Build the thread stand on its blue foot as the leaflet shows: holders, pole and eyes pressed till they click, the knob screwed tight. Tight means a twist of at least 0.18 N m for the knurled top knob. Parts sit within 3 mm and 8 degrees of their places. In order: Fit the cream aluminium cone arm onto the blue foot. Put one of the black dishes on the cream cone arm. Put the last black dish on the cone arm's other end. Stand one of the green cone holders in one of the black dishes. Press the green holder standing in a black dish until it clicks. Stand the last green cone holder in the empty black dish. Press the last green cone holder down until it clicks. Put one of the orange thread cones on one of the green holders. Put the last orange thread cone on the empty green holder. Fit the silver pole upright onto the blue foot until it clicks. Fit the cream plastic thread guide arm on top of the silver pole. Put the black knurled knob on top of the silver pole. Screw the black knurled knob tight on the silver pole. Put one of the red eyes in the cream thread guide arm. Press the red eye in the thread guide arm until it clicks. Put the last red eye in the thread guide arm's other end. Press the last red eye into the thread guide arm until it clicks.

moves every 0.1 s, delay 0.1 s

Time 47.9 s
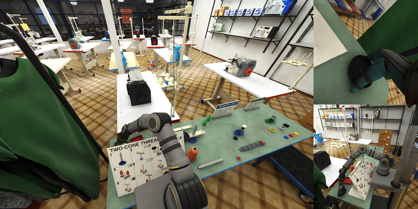C540 R429690342500600500411500455080t513488603i518589604m503585605e503591329

Rt500515504i499488503m500496501
Ri500491502m500496500
Rt500515504i500491501m500495500
hold
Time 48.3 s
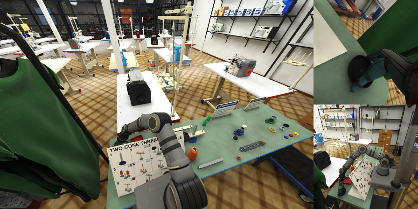C540 R429690342500600500411500455080t513490603i518585605m503585605e503591329

hold
hold
hold
R500491500
R501481502
